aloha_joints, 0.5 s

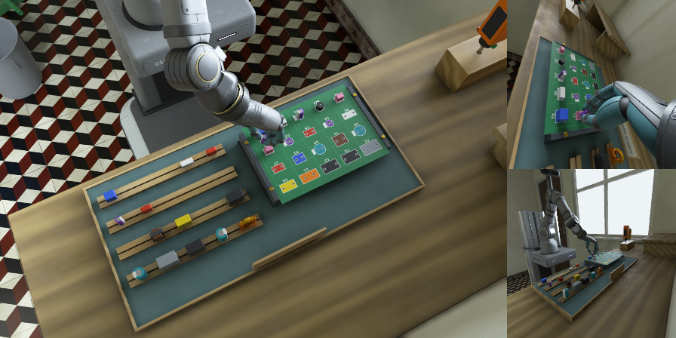R joints -34 18 -43 117 65 47 -102, 467 54 88, 0 0 -100, 65 76 -1, 4, tips 12 32 104, 20 48 105, 5 49 105. Torso joints 538. Base. Camera 778 -122 796, -34 17 -92, 44 90 1
[-0.590, 0.314, -0.755, 2.050, 1.140, 0.817, -1.778, 0.05, 0.012, 0.032, 0.104, 0.020, 0.048, 0.105, 0.005, 0.049, 0.105, 0.538, 0.000, 0.000, 0.000]

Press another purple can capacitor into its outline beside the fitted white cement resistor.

[-0.526, 0.541, -0.652, 1.778, 1.103, 1.154, -2.043, 0.00, 0.012, 0.043, 0.100, 0.019, 0.043, 0.103, 0.005, 0.042, 0.102, 0.538, 0.000, 0.000, 0.000]
